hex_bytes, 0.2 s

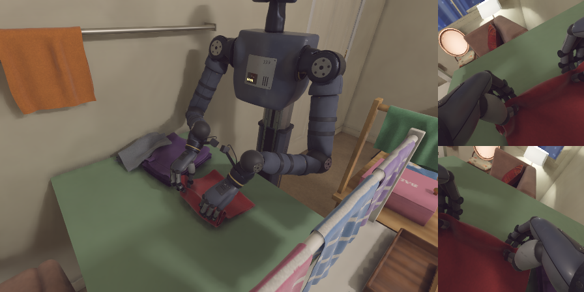R -106 581 641, 11 97 -23, -76 -7 -64, 8, tips 17 38 122, 21 61 125, 4 61 125, -13 59 122, -27 60 109. L -18 581 537, -21 97 14, 76 7 64, 8, tips 16 -37 123, 21 -60 125, 4 -60 124, -12 -57 122, -27 -59 110. Base. Camera 1441, 1 53 85, 100 -3 0

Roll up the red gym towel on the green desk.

82880875E800800800FFF8028137FC8008008007FF7F07F87FE7F28038008008008287F7759800800800FFF8008008008008008008008008008008008007FE80E800800800800
